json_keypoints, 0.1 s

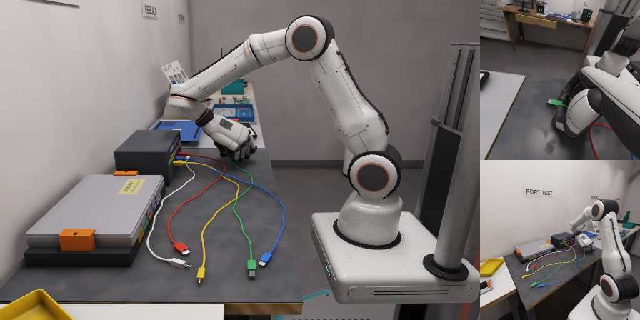R 398 -340 4, -11 -40 -91, -96 27 0, 0, tips 25 50 154, 26 82 156, 9 62 93, -14 58 83, -30 58 75. Base. Camera 411 783 417, -2 -94 -35, -100 2 0
{"arm": {"points": [411.2, -292.4, 113.1, 407.5, -343.1, 3.9, 387.9, -337.5, 3.9], "thumb": [25.1, 50.0, 153.7], "index": [25.7, 81.7, 156.0], "middle": [9.1, 61.7, 93.3], "ring": [-13.7, 58.1, 83.0], "little": [-30.3, 57.8, 75.0]}, "base": [0.0, 0.0, 0.000]}

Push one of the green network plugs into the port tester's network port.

{"arm": {"points": [408.6, -277.9, 138.4, 410.1, -328.5, 29.1, 390.4, -325.2, 29.1], "thumb": [25.1, 55.0, 151.7], "index": [26.7, 76.2, 153.5], "middle": [9.0, 62.2, 90.6], "ring": [-14.7, 58.9, 80.3], "little": [-30.1, 58.6, 72.9]}}
